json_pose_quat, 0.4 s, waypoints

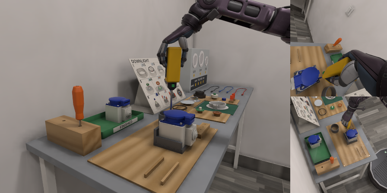R 350 -441 253, 0 -3 -100, 95 30 -1, 37, tips 13 14 104, 17 63 105, 3 64 105, -11 65 102, -23 60 92. Base. Camera 268 138 283, 28 -93 -23, -96 -29 0
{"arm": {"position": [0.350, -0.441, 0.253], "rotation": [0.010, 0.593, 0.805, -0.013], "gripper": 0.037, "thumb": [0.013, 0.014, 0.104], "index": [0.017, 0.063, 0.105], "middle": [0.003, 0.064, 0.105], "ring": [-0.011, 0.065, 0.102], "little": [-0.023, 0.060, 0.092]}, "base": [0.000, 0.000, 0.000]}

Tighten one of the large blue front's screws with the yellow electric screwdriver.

{"arm": {"position": [0.351, -0.443, 0.260], "rotation": [0.007, 0.593, 0.805, -0.014], "gripper": 0.022, "thumb": [0.014, 0.035, 0.100], "index": [0.018, 0.052, 0.103], "middle": [0.004, 0.058, 0.104], "ring": [-0.010, 0.062, 0.102]}}
